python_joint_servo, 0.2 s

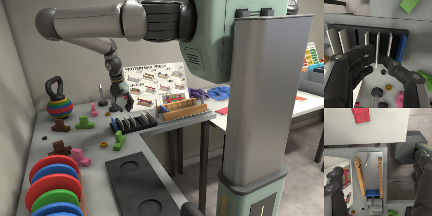R joints 126 55 -130 121 -71 12 -31, 453 -305 261, 1 0 -100, -100 -2 -1, 126, tips 0 -75 145, 23 74 147, 0 74 147, -23 74 147. L joints 94 57 -115 112 -61 -5 51, 475 272 129, 6 -12 -99, 3 99 -12, 14, tips 0 17 145, 23 -15 146, 0 -15 147, -23 -15 146. Torso joints 903. Base. Camera -518 506 548, 84 -38 -39, -43 -90 -4
right.servo_j([2.199, 0.958, -2.272, 2.107, -1.246, 0.206, -0.532])
right.gripper.move(0.126)
right.move_thumb(0.000, -0.075, 0.145)
right.move_index(0.023, 0.074, 0.147)
right.move_middle(0.000, 0.074, 0.147)
right.move_ring(-0.023, 0.074, 0.147)
left.servo_j([1.643, 0.992, -2.006, 1.953, -1.071, -0.081, 0.894])
left.gripper.move(0.014)
left.move_thumb(0.000, 0.017, 0.145)
left.move_index(0.023, -0.015, 0.146)
left.move_middle(0.000, -0.015, 0.147)
left.move_ring(-0.023, -0.015, 0.146)
torso.move(0.903)
base.move(0.000, 0.000, 0.000)

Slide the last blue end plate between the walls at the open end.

right.servo_j([2.197, 0.957, -2.272, 2.105, -1.245, 0.205, -0.533])
left.servo_j([1.639, 1.038, -2.036, 1.860, -1.057, -0.043, 0.766])
